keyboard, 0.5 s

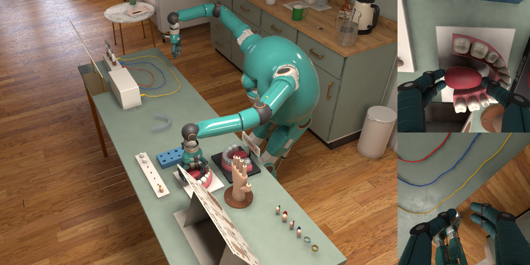R -186 1088 2113, -1 100 0, 25 0 97, 25, tips 0 -22 146, 12 20 147, -12 20 147. L -71 1159 1141, 0 100 0, 89 0 46, 65, tips 0 41 145, 12 -42 147, -12 -40 147. Base. Camera 2039, -3 63 78, 100 4 0

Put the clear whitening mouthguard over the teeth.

L> r1 z11 thumb 0 9 0 index 0 -7 0 middle 0 -7 0
